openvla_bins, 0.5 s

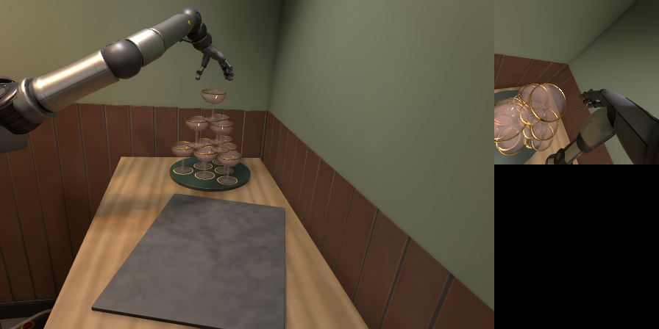R -117 -296 1090, -8 92 38, 81 -16 57, 81, tips 13 -19 98, 18 98 99, 3 98 100, -11 98 97. Base. Camera 525, 8 -92 -37

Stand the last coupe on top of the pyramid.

132 150 66 128 128 128 255 128 128 128 128 128 128 128 128 128 128 128 128 128 128 128
